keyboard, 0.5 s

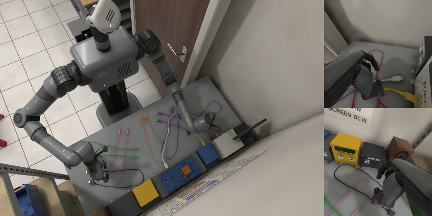R -213 1205 89, 23 97 12, 14 9 -99, 13, tips 17 26 108, 26 67 109, 6 44 75, -13 40 67. L 414 1286 399, 35 92 -19, -26 -9 -96, 13, tips 17 -26 107, 26 -67 109, 6 -44 75, -13 -41 66. Base. Camera 1342, 7 93 36, 100 -7 0

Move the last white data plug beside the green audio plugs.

L> d3 w1 q1
